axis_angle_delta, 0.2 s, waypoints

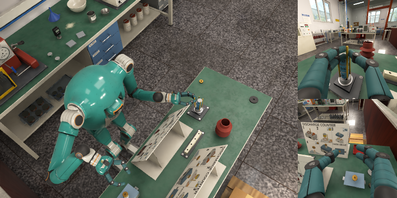R 519 -344 336, 89 13 -44, 15 -99 1, 42, tips 0 -30 145, 12 30 147, -12 29 146. L 527 331 157, 90 43 4, 43 -90 -9, 1, tips 0 9 146, 12 -10 146, -12 -8 147. Base. Camera 911 -539 1531, -38 43 -82, 82 57 -8

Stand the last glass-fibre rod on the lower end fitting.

right position: 0.0 0.0 0.0; gripper: 4.2; thumb: 0.0 -0.1 0.0; index: 0.0 0.0 0.0; middle: 0.0 0.0 0.0
left position: 0.3 0.3 -0.2; rotation: 0.39 0.80 0.46 1.2; gripper: 0.0; thumb: 0.0 -0.6 -0.2; index: 0.0 0.4 -0.2; middle: 0.0 0.6 -0.2
base: 0.0 0.0 0.0
